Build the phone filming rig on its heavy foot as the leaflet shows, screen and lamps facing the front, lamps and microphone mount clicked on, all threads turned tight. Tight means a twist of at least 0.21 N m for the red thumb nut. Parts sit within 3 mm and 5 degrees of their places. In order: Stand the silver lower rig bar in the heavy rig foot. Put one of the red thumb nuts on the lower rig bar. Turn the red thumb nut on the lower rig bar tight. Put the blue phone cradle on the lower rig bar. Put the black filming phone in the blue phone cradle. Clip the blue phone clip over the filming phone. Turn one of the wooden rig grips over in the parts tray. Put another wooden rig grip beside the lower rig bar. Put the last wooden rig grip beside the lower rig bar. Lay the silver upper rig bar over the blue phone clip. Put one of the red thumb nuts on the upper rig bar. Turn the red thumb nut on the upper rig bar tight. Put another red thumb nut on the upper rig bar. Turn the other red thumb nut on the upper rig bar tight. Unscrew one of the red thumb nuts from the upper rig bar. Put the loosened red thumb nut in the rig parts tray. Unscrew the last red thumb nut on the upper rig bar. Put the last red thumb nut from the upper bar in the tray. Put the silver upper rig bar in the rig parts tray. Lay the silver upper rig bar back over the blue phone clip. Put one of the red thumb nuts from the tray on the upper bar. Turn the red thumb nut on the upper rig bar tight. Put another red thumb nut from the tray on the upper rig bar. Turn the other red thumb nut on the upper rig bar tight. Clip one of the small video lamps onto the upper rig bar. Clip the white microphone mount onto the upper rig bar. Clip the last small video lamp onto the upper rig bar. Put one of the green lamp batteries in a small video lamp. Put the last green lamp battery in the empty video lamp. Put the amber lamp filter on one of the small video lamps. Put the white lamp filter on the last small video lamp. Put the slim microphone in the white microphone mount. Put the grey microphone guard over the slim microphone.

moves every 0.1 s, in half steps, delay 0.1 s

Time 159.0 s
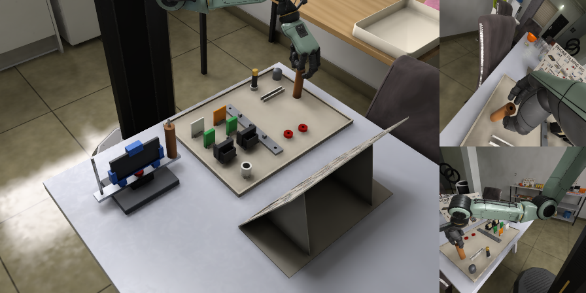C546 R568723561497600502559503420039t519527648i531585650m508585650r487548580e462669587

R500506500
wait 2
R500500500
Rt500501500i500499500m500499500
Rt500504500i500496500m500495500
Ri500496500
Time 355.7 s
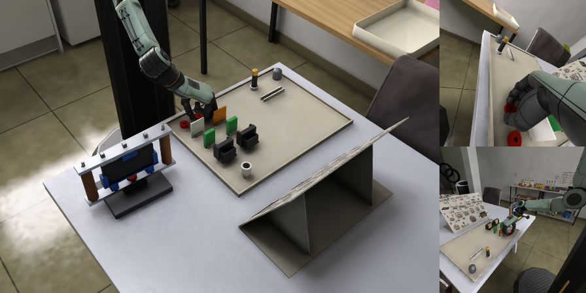C546 R484748530501600500599499510020t520533649i531573650m508572649r486551567e419658593

Rt500506499i499496499m500498500
Rt501500500i500499500m500499500
Rt500499500i500501500m500501500
hold
Rt500499500i500501500m500501500
Ri500501500m500501500
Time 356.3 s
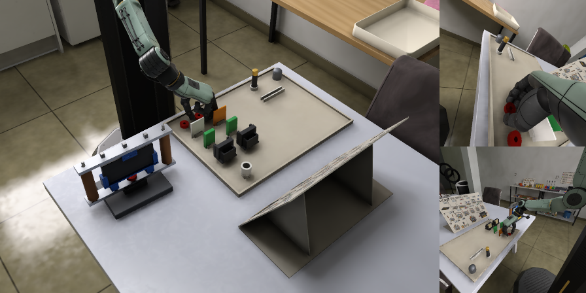C546 R484748530501600500599499510023t520532649i532575650m508573650r486551567e419658593

Rt500495500i500505500m500506500r500500501
Rt500490500i499510500m500511500r500498506
Rt500487500i499511500m500512500r500499506
Rt500489500r500499507
Rr500499506
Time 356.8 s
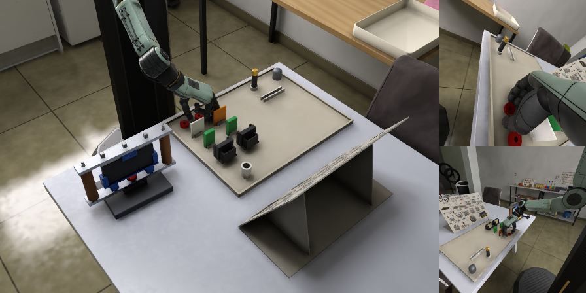C546 R484748530501600500599499510042t520523649i531585650m508584650r486550572e419658593

Rr500499505
R500490500r500499503
R500470500t500505500
R500446500t500507500i500498500m500499500
R500426500t500502500i500499500m500501500
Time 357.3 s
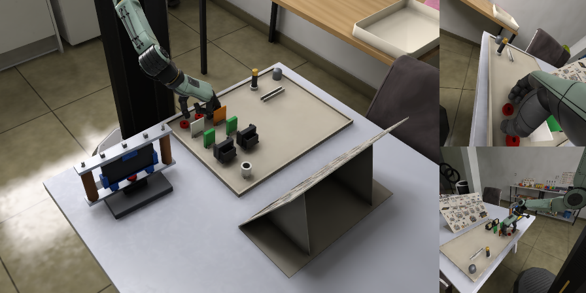C546 R484745530501600500599499510050t520518649i531588650m508587650r487548579e419658594

R497414490500504500500t500503500
R487410478500510502500i500501500
R476414459500516502500
R467424442502522500500
R461436431502526500500
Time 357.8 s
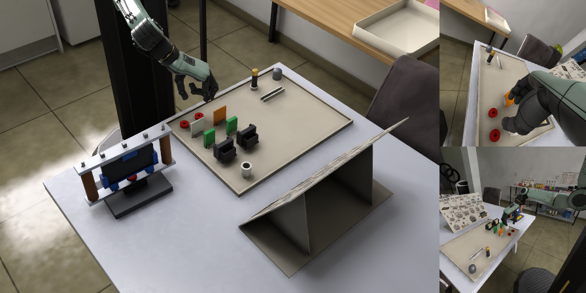C546 R481722525500600499600500503045t520524649i531587650m508588650r487548579e417658598

R456444424500530502500
R451450420500532502500
R451454418500534500500
R451460416500534502500
R450464412498534502500
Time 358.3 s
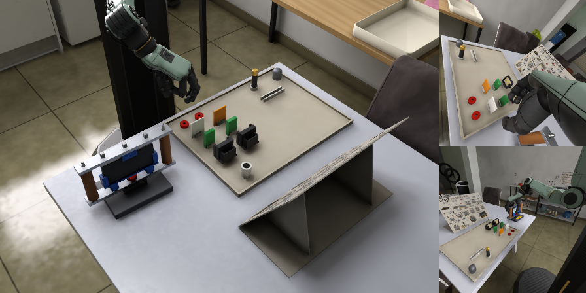C546 R469707505501600500597499475045t520524649i531588650m508588650r487548579e420658592

R448468413498534502500
R448472413500534502500
R448476413500536502500
R448478413498536500500
R448482411498536500500
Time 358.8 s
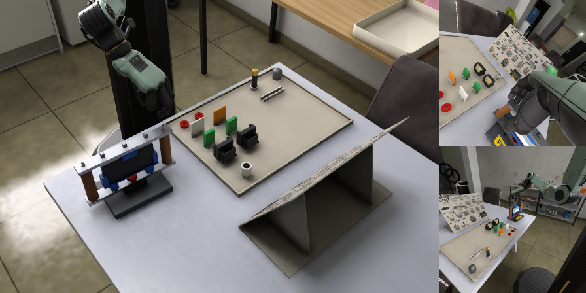C546 R454698481501600501583500445045t520524649i531588650m508588650r487548579e421657578

R446490411498536502500
R451500418498532502500
R459510431498528502500
R470520452498520500500
R487526478498510500500
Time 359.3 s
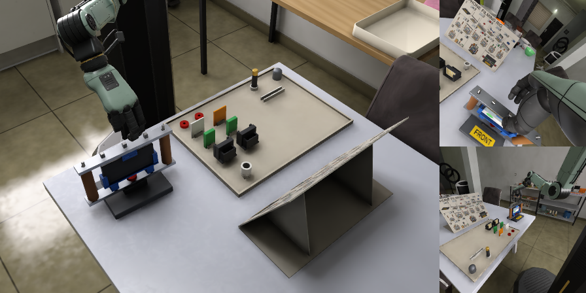C546 R441697459500600501562500422045t520524649i531588650m508588650r487548579e420655564

R497520494
R500510500
hold
hold
R500514500
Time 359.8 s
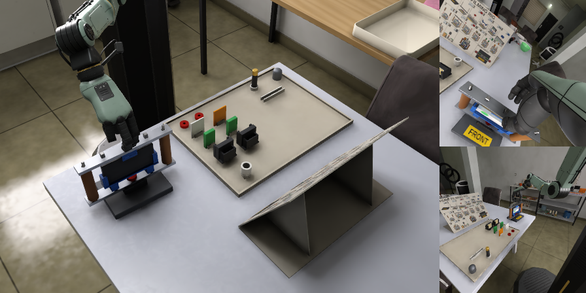C546 R439701456500600500559500419045t520524649i531588650m508588650r487548579e419654563

R500528500
R500534500500502502500
R500532500
R500526502
R500516500
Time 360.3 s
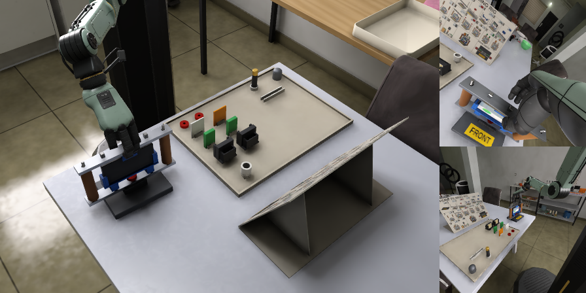C546 R439708456499600500558501419045t520524649i531588650m508588650r487548579e420655564

hold
hold
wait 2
Rt500503500i500496500m500496500
Rt500505500i500495500m500495500
Ri500495500m500495500
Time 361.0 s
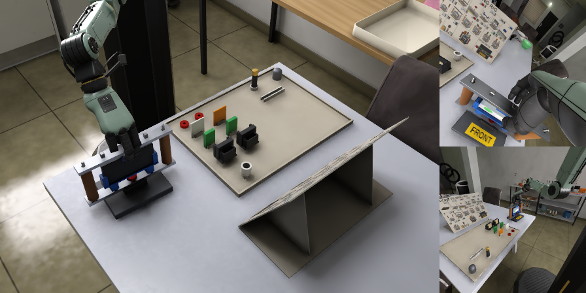C546 R439710456499600500558500419043t520525649i531587650m508587650r487548579e420655564

Rt499504500i500495500m500495500
Rt499504500i500495500m500495500
Rt500504500i500495500m500495500
Rt500504500i500499500m500499500
Rt500504499i500497499m500497499
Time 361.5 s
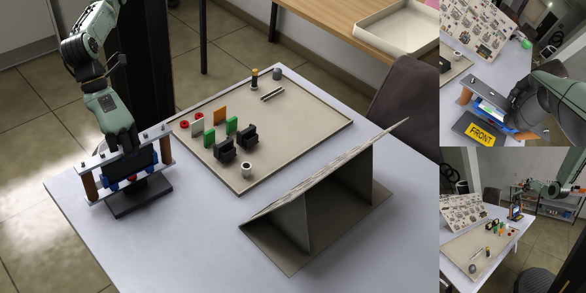C546 R439710456499600500558500419030t519531649i531580650m508580650r487548579e420655564

Rt501512497i499493498m500493497r500500498
Rt502520495i498488497m500489496r500500496
Rt502522493i498488496m500488495
Ri499487497m499488496r500500496
Rr500500497
Rt502522494r500500497
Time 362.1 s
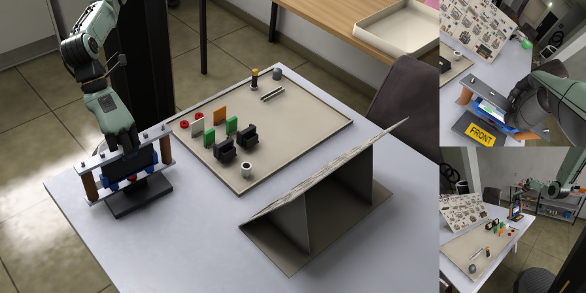C546 R439710456499600500558500419026t519533648i531578650m508579650r487548575e420655564

Ri498487496r500501497
R500494502
R500482502r500501497
R500470500
R500466500
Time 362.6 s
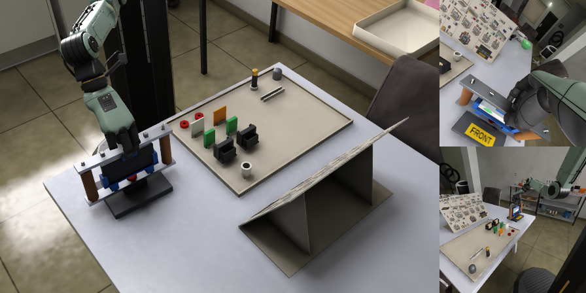C546 R439708456499600500558500418026t519533648i531578650m508579650r487549570e420655564

R500464500r500502498
R500468500
R500478500
hold
hold
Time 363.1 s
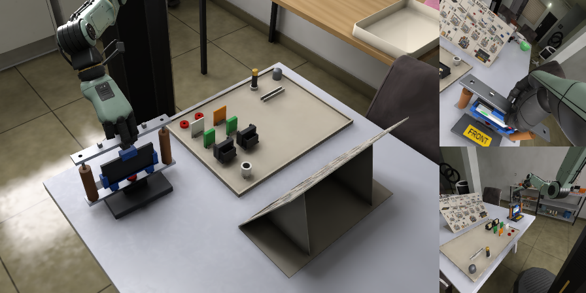C546 R439700456499600500558500418026t519533649i531578650m508578650r487552567e420655563

hold
R511484504
R528472512
R556478524500498500500
R580492532
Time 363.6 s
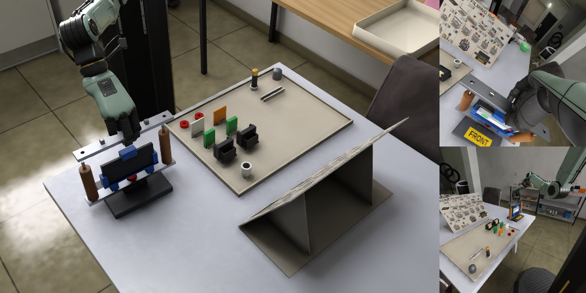C546 R442697457500600500558500419026t519533649i531578650m508578650r487552567e420655564

R593504536
R599510540
R599514540
R597518540
R597520538
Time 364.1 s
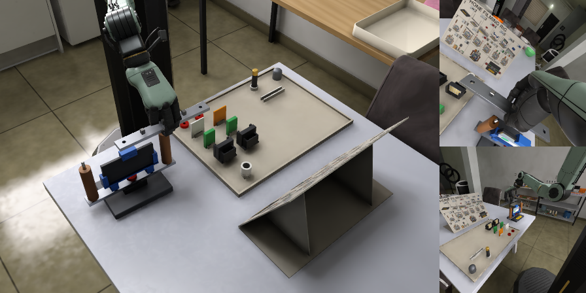C546 R467699467499600500559501419026t519533649i531578650m508578650r487552567e425656571

R597524540
R597526540
R597528538
R595530538502498498500
R595530538
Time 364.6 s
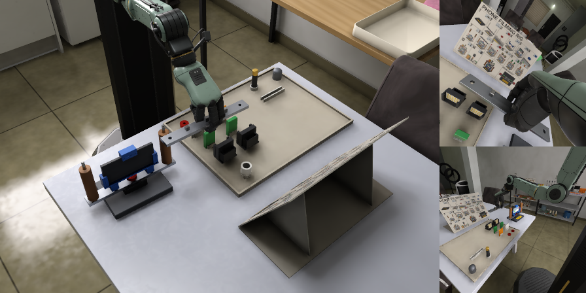C546 R494706478499600500559501419026t519533649i531578650m508578650r487552567e430656573

R595532536
R593536536
R593540536
R591542537
R588546535
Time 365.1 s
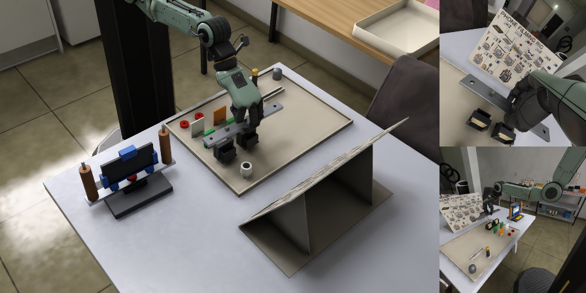C546 R521716488499600501559501419026t519533649i531578650m508578650r487552567e440654571

R586550533500498500500
R578554531
R569558526
R549558519
R532556511
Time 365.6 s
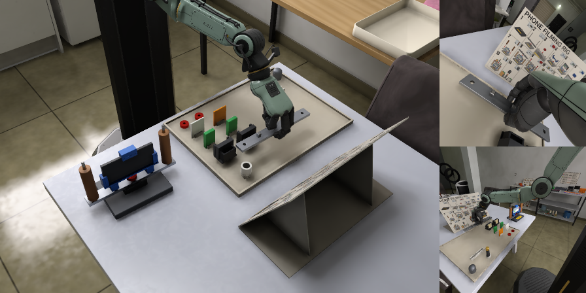C546 R543732497498600501560502420026t519533649i531578650m508578650r487552567e455649566

R517552506
R506540501
R498526498
R496512499
hold
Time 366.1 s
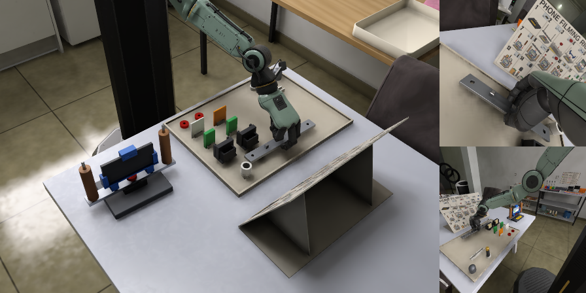C546 R548745499498600501560502420026t519533649i531578650m508578650r487552567e465643561

hold
hold
R500504498
R501510496502502500500
R502512498
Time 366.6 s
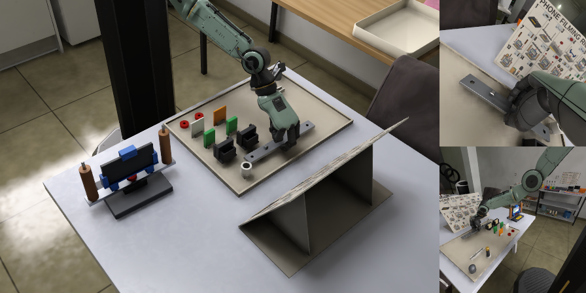C546 R548745499499600501560501420026t519533649i531578650m508578650r487552567e466643560

R500510500
hold
hold
hold
hold
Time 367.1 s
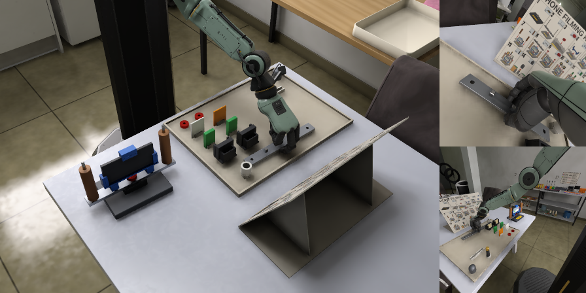C546 R548748498499600502559502419026t519533649i531578650m508578650r487552567e468640558

R500500500t502517496i499491498m500492497
Rt500506499i500497499m500497499
Rt500499500i500501500m500501500
hold
R500500500i500501500m500501500
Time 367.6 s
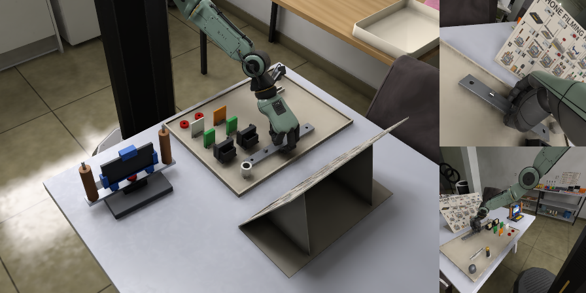C546 R548748498499600502559502419030t519530649i531579650m508579650r487552567e468640558

Rt500500499i500501500m500501500
Rt500498500i500503500m500503500
Rt500494500i500507500m500507500r500499503
Rr500499506
Rt501497500i500505500r500499506
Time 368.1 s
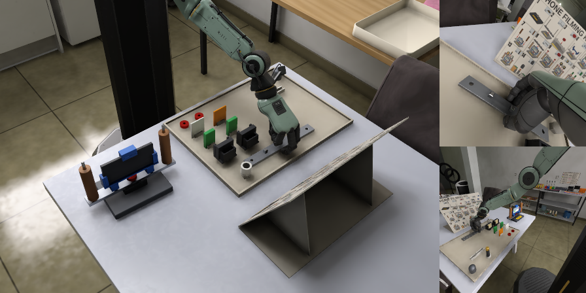C546 R548748498499600502559502419039t519526649i531584650m508585650r487551569e469640558

Ri500502500r500499507
Rt500501500r500499506
R500498500m500501499r500498505
R500488500
R500476500
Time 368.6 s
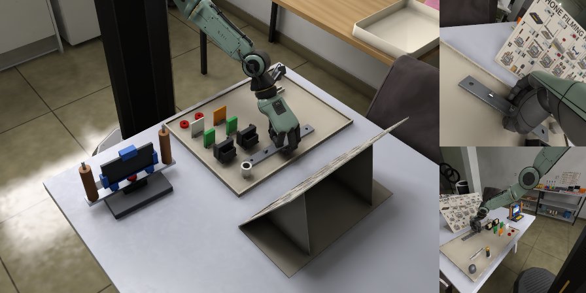C546 R548747498499600502559502419043t519526649i531587650m508587650r487548579e469640558

R498476500m500500501
R498480500
Rm500499500
hold
R500500500
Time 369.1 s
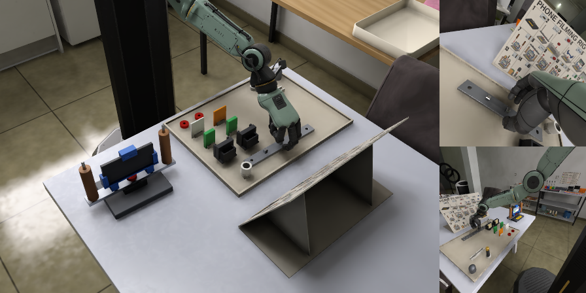C546 R548742498499600501559502419042t519526649i531587650m508587650r487548580e464644561

hold
hold
hold
Rt500496501i499505501m500495498
Rt500484502i496518502m499480485
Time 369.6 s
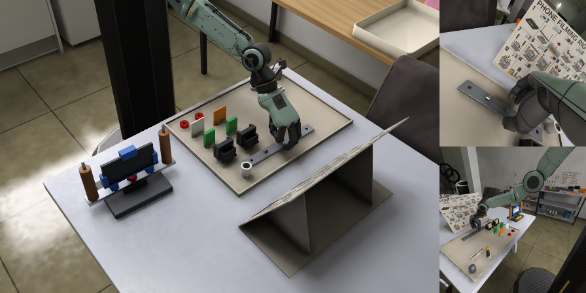C546 R548742498499600502559502419042t519526649i531587650m508586650r487548579e464644561

Rt500472501i494526501m499469464
Rt500468498i493528498m500474454
R500500500t501478497i493519496m501489465
Ri495510497m501498479
Rt500497499m501500490
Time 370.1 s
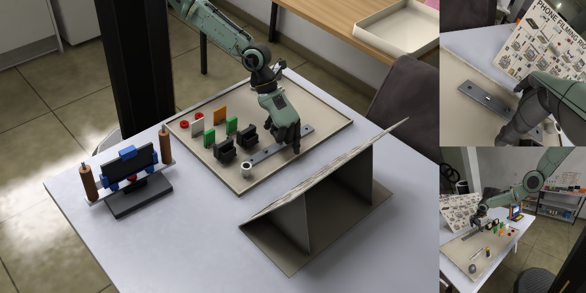C546 R548743498499600502559502419079t520489648i521621650m507553597r487548580e464644561

hold
R500496500500498500500t499501501i499497501m500500498
R500484500500494500500t500505501i499493501
R500472500500486500500t500508501i500491501
R500464500498478498500t500509501i500491500
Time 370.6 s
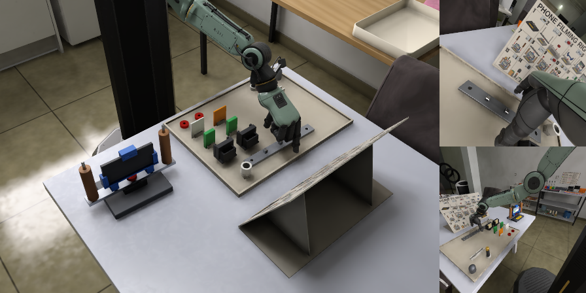C546 R548740498499600501562502422074t519491648i519616651m508553590r487548580e463644562

R500458498498472498500t500510500i500496498
R500458498500466498500t500510500i500498498
R502458500500464498500t500510500i500497499
R500462500500464500500t500509498i500493500
R502462498500464498500t500510492i500490495
